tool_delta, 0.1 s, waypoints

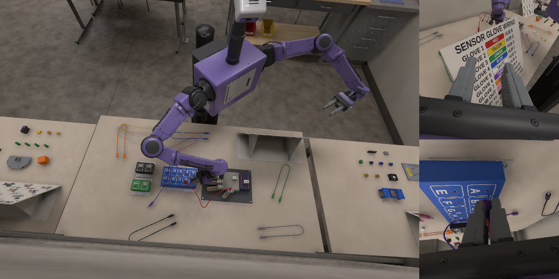R -23 1081 313, -61 79 -12, 20 0 -98, 10. L 697 838 645, -84 24 -49, -51 0 86, 38. Base. Camera 1960, 5 88 47, 100 -6 0

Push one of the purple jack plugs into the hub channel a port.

R502500504500500499490 L499500499500499500500 B500500500
